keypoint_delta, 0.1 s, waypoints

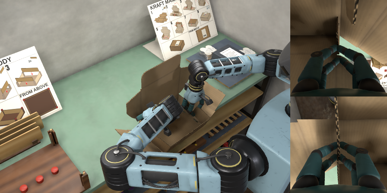R 201 967 937, -1 100 2, -77 0 -64, 0, tips 18 -6 130, 19 8 131, -19 5 131, -19 -9 131. L -3 914 834, -39 79 47, -77 0 -64, 0, tips 18 2 130, 19 -9 133, -19 -3 131, -19 9 131. Base. Camera 1808, 0 69 73, 100 0 0

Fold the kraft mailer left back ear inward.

R498513495491500511491500510t500507497i500487494m500487493r500514494 L497503502501501499501502499t500496499i500514494m500508496r500491496 B501501499
